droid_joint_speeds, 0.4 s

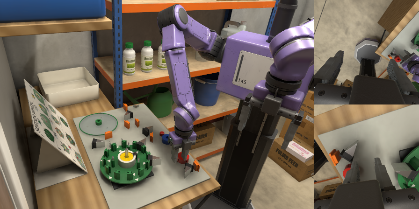R joints 124 14 26 114 -56 -37 15, 421 -143 97, 0 0 -100, 87 -50 0, 34. L joints 156 -2 18 83 20 -87 44, 525 125 422, 0 0 -100, 0 -100 0, 94. Torso joints 829. Base. Camera 1067 184 770, -70 -49 -52, -61 79 7

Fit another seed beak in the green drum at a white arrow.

[0.01, -0.54, -0.14, -0.04, 0.40, 0.42, 1.20, 0.64, 0.00, 0.00, 0.00, 0.00, 0.00, 0.00, 0.00, 0.00, 0.000, 0.000, 0.000, 0.000]
